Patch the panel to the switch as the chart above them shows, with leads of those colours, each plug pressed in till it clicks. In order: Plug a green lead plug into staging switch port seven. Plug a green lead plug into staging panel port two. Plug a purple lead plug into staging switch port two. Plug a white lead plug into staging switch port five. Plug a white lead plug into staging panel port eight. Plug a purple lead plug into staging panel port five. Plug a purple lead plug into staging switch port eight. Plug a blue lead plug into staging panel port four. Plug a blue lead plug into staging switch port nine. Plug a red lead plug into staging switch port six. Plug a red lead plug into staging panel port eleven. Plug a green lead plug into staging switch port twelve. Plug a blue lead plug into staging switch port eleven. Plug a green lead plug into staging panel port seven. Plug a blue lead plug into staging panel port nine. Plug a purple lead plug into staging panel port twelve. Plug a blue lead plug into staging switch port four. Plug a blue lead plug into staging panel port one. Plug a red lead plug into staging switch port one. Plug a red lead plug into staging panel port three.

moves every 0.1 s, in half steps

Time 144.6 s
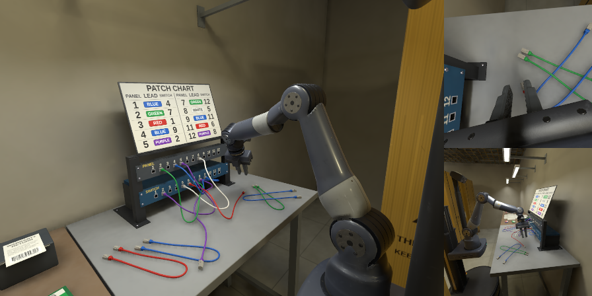C513 R523588498523588542588499453023e556505410

R523568509497516502500
R512556504
R504538499501502502500
hold
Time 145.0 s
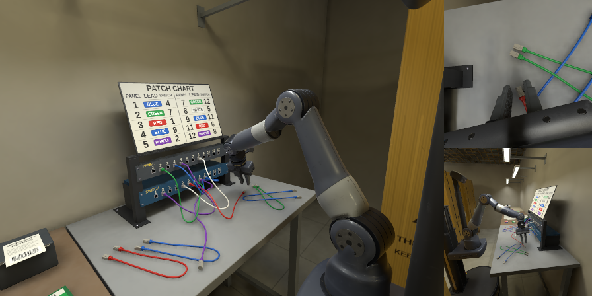C513 R525599499524588540585500448023e554508415

R502500499500500500500
hold
hold
R498506494505496504497
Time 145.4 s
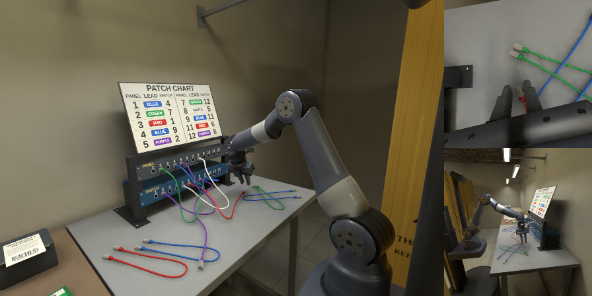C513 R525599499524588541586501448023e554508415

R495514489509492511500
R492518484513488516500
R492522481514486517500
R491524482510488515500
